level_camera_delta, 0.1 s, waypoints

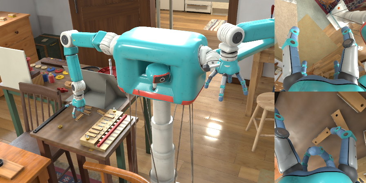R -443 1123 1689, -15 99 8, 88 17 -45, 71, tips 0 -102 103, 43 0 123, 0 -17 79, -43 0 124. L 298 602 1024, 0 100 -1, -90 0 44, 126, tips 0 73 123, 73 0 123, 0 -73 123, -73 0 123. Base. Camera 1162, -3 50 86, 100 6 0

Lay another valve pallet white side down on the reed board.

R500503500500502500500t500500499i500500500m500500500r500500501 L500500500501499500500 B500500500
